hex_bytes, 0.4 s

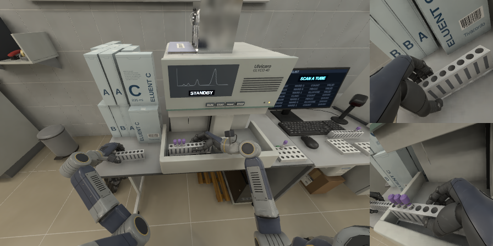R 42 457 398, -85 51 -8, -13 -6 99, 21, tips 15 29 124, 21 65 125, 4 65 124, -12 63 121, -28 64 109. L -342 559 415, 14 96 25, 5 25 -97, 42, tips 15 -18 124, 21 -76 125, 4 -75 125, -12 -76 122, -28 -78 109. Camera 574, 0 63 78, 100 0 0

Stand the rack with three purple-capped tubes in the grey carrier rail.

7B780D84B7F9804878F1380080080080080080080080080080080080080080080082B7D470380B8058108ED800800800800800800800800800800800800800800800
